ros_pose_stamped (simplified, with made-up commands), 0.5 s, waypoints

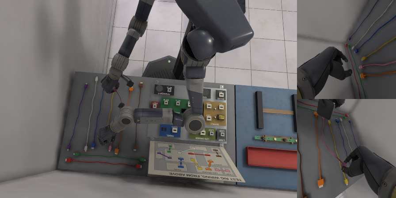R 447 120 105, -12 -4 -99, 94 32 -12, 3, tips 16 33 124, 16 57 126, 7 44 65, -10 42 57, -22 41 52. L 564 373 110, 17 48 -86, -96 28 -4, 17, tips 15 -24 124, 15 -69 125, 6 -44 74, -10 -40 66, -22 -39 60. Base. Camera 390 489 1206, -9 -22 -97, -94 35 1
right_pose: {position: {x: 0.4471, y: 0.1203, z: 0.1047}, orientation: {x: -0.581, y: -0.812, z: 0.049, w: 0.038}}
right_gripper: {position: 0.0031}
right_thumb: {thumb_x: 0.0155, thumb_y: 0.0325, thumb_z: 0.1242}
right_index: {index_x: 0.0158, index_y: 0.0569, index_z: 0.1261}
right_middle: {middle_x: 0.0066, middle_y: 0.0443, middle_z: 0.0647}
right_ring: {ring_x: -0.0098, ring_y: 0.0418, ring_z: 0.0574}
right_little: {little_x: -0.0218, little_y: 0.0414, little_z: 0.0521}
left_pose: {position: {x: 0.5644, y: 0.3732, z: 0.1101}, orientation: {x: -0.585, y: 0.767, z: 0.142, w: 0.222}}
left_gripper: {position: 0.0170}
left_thumb: {thumb_x: 0.0149, thumb_y: -0.0244, thumb_z: 0.1241}
left_index: {index_x: 0.0149, index_y: -0.0692, index_z: 0.1254}
left_middle: {middle_x: 0.0063, middle_y: -0.0436, middle_z: 0.0741}
left_ring: {ring_x: -0.0101, ring_y: -0.0401, ring_z: 0.0659}
left_little: {little_x: -0.0217, little_y: -0.0391, little_z: 0.0596}
base: {forward: 0.0000, left: 0.0000, turn_left: 0.000}

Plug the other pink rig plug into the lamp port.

right_pose: {position: {x: 0.4553, y: 0.1340, z: 0.1176}, orientation: {x: -0.450, y: -0.886, z: -0.027, w: 0.109}}
right_gripper: {position: 0.0000}
right_thumb: {thumb_x: 0.0163, thumb_y: 0.0401, thumb_z: 0.1222}
right_index: {index_x: 0.0170, index_y: 0.0482, index_z: 0.1232}
right_middle: {middle_x: 0.0066, middle_y: 0.0442, middle_z: 0.0641}
right_ring: {ring_x: -0.0099, ring_y: 0.0416, ring_z: 0.0575}
right_little: {little_x: -0.0215, little_y: 0.0414, little_z: 0.0522}
left_pose: {position: {x: 0.5754, y: 0.4002, z: 0.0530}, orientation: {x: -0.504, y: 0.794, z: 0.183, w: 0.286}}
left_gripper: {position: 0.0168}
left_thumb: {thumb_x: 0.0148, thumb_y: -0.0244, thumb_z: 0.1241}
left_index: {index_x: 0.0152, index_y: -0.0690, index_z: 0.1247}
left_middle: {middle_x: 0.0062, middle_y: -0.0436, middle_z: 0.0735}
left_ring: {ring_x: -0.0099, ring_y: -0.0402, ring_z: 0.0658}
left_little: {little_x: -0.0214, little_y: -0.0391, little_z: 0.0596}
base: {forward: 0.0000, left: 0.0001, turn_left: 0.000}
